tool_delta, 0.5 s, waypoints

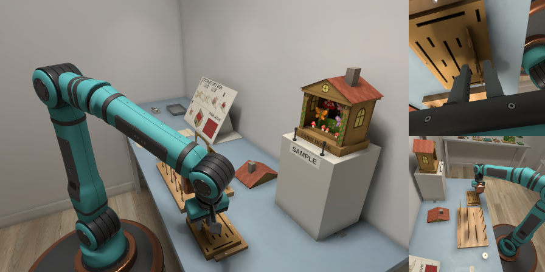R -21 546 537, -13 95 28, -91 0 -42, 20. Camera 587, -2 44 90, 100 3 0

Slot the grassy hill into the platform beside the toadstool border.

R389487469500500500500
